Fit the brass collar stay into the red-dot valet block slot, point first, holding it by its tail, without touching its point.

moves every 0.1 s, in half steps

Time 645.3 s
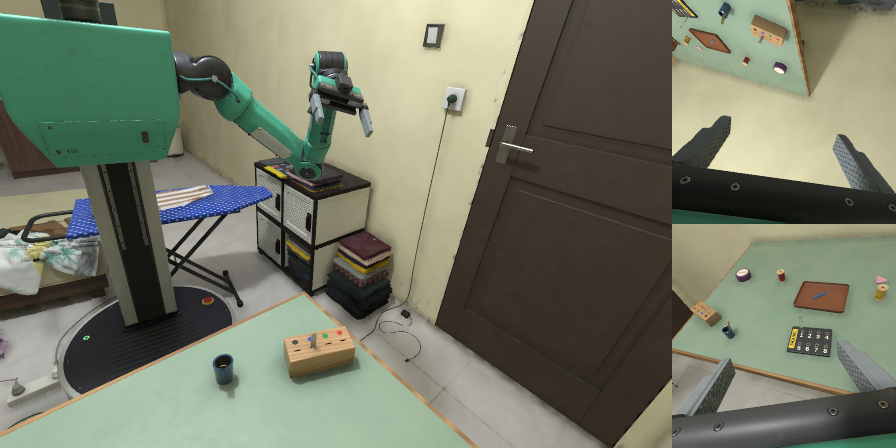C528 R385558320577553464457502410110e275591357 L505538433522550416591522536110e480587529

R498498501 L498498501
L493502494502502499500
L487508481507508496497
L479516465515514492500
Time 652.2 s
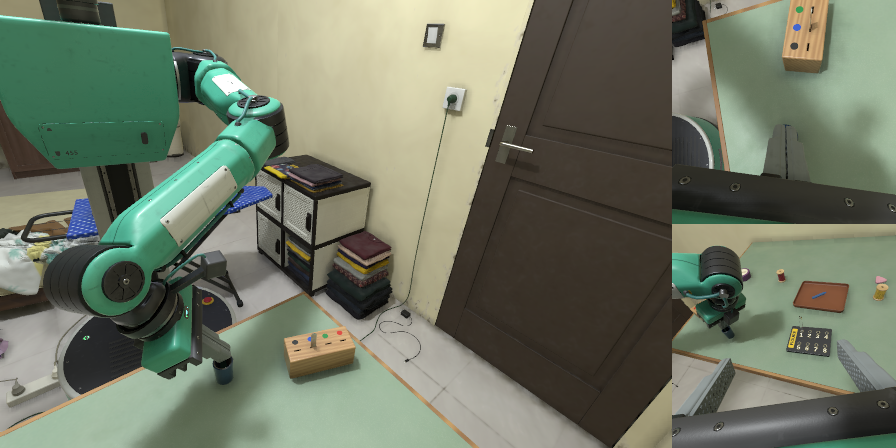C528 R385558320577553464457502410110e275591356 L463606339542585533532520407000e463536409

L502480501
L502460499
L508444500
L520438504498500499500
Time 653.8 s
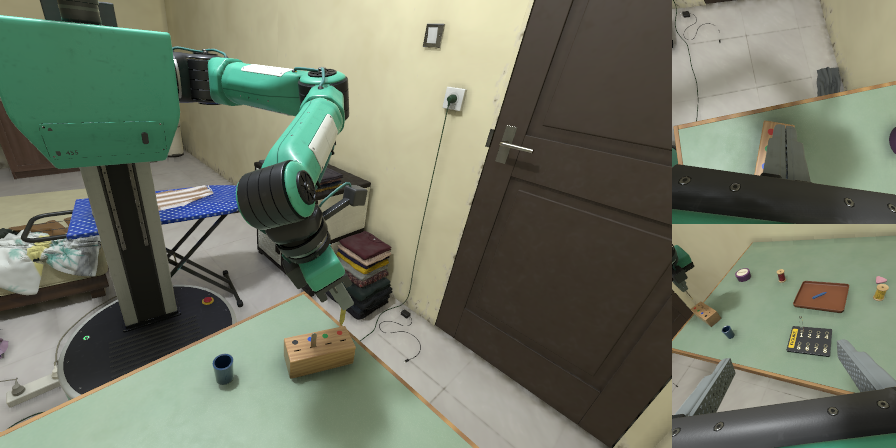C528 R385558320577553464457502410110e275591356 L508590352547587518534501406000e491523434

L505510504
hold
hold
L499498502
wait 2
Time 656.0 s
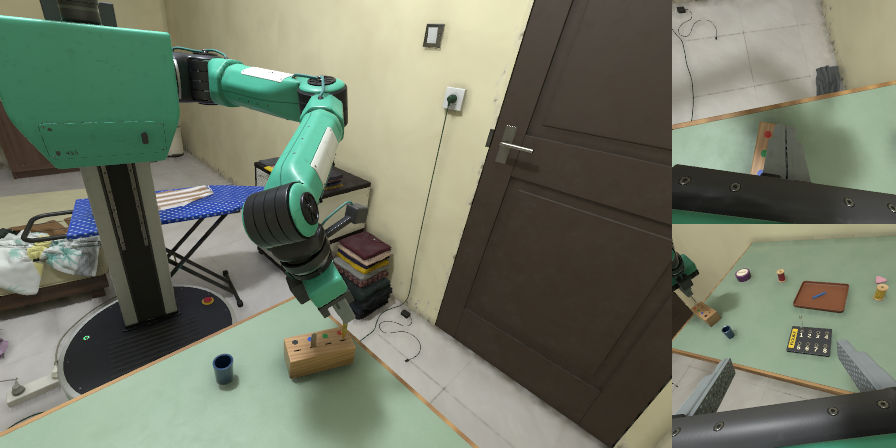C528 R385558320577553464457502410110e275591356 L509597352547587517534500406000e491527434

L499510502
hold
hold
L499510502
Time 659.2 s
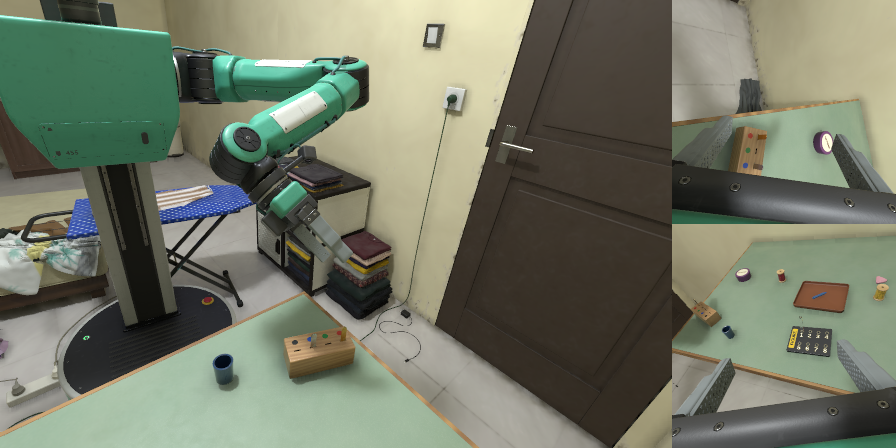C528 R385558320577553464457502410110e275591356 L502574362574563477524443421110e503517456

L492482512486500490500
L495486509490500493500
hold
hold
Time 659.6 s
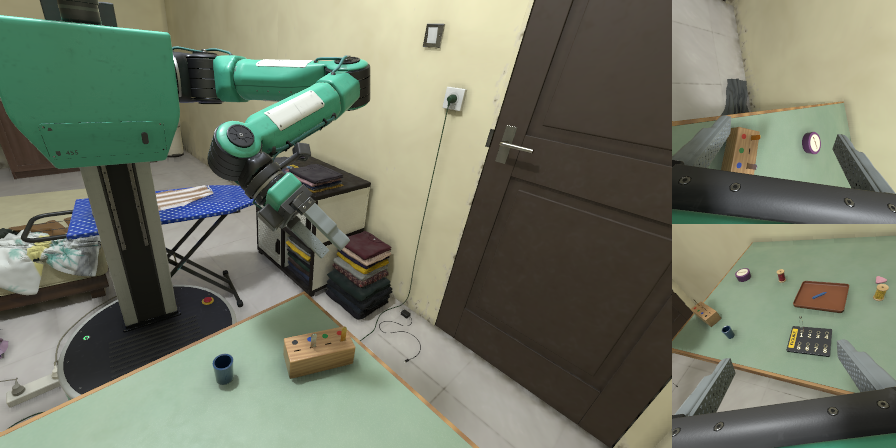C528 R385558320577553464457502410110e275591356 L502572364576559473521437425110e504517458

hold
hold
hold
hold
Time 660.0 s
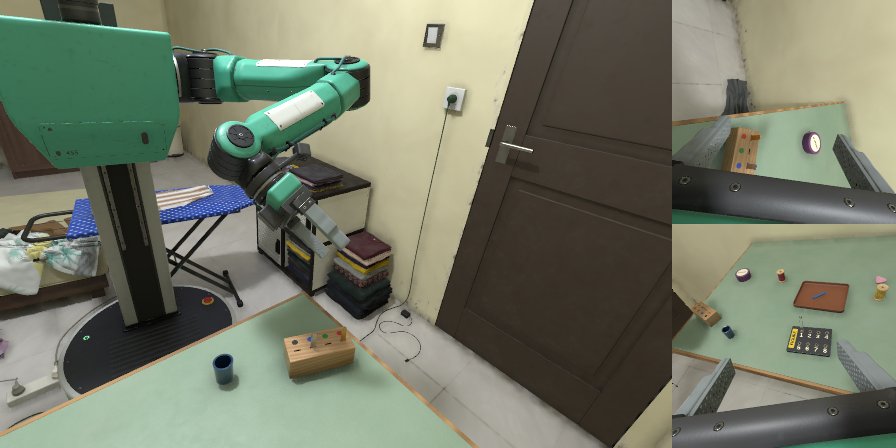C528 R385558320577553464457502410110e275591356 L502572363576559473521437425110e504517458

hold
hold
hold
hold
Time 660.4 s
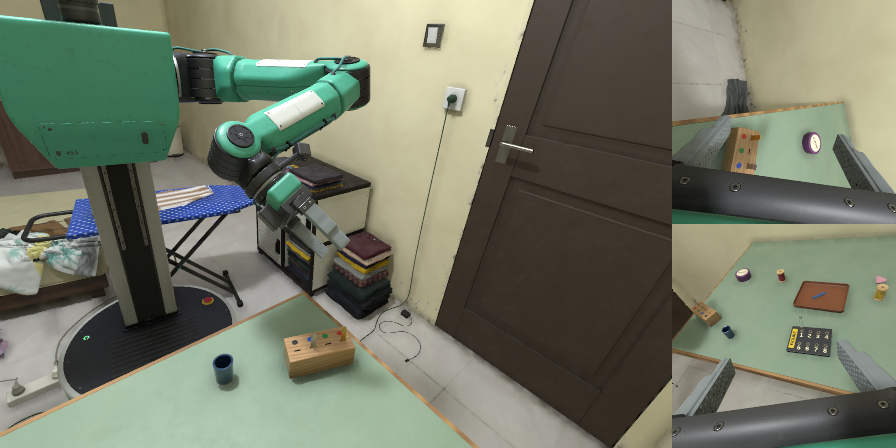C528 R385558320577553464457502410110e275591356 L502572363576559473521437425110e504517458

done
